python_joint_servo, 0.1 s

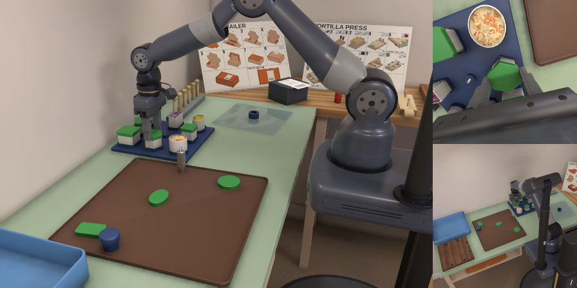R joints -4 57 58 0 65 3, 642 38 63, 0 0 -100, 0 100 0, 53. Torso joints 527. Base. Camera 112 972 537, 30 -85 -44, -94 -33 0
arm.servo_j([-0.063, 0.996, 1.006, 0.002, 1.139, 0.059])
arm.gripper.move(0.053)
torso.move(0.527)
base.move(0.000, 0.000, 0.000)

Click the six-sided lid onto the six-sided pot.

arm.servo_j([-0.064, 0.998, 1.005, 0.002, 1.138, 0.059])
arm.gripper.move(0.068)
